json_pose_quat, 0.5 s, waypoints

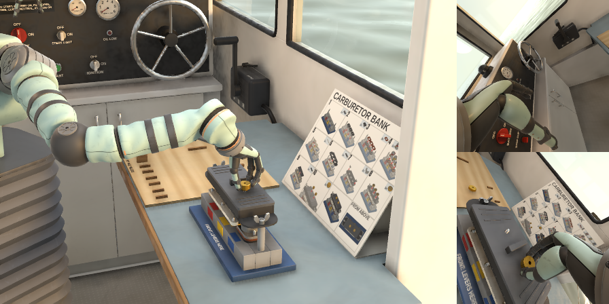R 215 -725 165, 2 1 -100, 98 -18 2, 20, tips 12 22 105, 18 54 106, 3 55 105. L 440 369 383, 0 0 -100, -100 0 0, 81, tips 13 10 103, 18 -89 104, 3 -89 105. Base. Camera -817 -1516 786, 72 58 -39, 63 -78 0
{"right": {"position": [0.215, -0.725, 0.165], "rotation": [0.003, 0.768, 0.641, 0.010], "gripper": 0.020, "thumb": [0.012, 0.022, 0.105], "index": [0.018, 0.054, 0.106], "middle": [0.003, 0.055, 0.105]}, "left": {"position": [0.440, 0.369, 0.383], "rotation": [0.002, -0.707, 0.707, 0.000], "gripper": 0.081, "thumb": [0.013, 0.010, 0.103], "index": [0.018, -0.089, 0.104], "middle": [0.003, -0.089, 0.105]}, "base": [0.000, 0.000, 0.000]}

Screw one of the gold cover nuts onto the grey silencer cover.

{"right": {"rotation": [0.008, 0.925, 0.380, 0.007], "gripper": 0.005, "thumb": [0.016, 0.034, 0.102], "index": [0.017, 0.044, 0.103], "middle": [0.003, 0.053, 0.105]}}
